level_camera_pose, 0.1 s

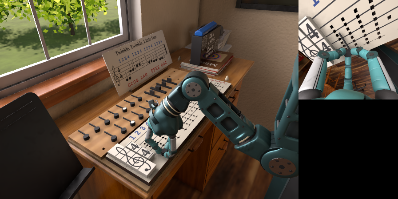R 33 484 471, -2 100 0, 100 2 -9, 15, tips 0 -16 152, 14 8 152, -13 7 152. Base. Camera 528, -2 53 85, 100 3 0
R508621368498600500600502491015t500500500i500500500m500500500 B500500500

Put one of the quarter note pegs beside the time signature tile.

R508621368498600500600502491000t500507497i492495496m509494495
